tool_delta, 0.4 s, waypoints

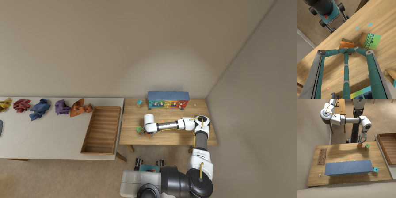R 0 1118 354, 0 100 0, -37 -1 93, 5, tips 0 -10 199, 8 4 199, -8 4 199. Base. Camera 2040, 0 84 55, 100 0 0

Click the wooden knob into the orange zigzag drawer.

R499499508501500500495t500504498i495497498m505497498 B500500500
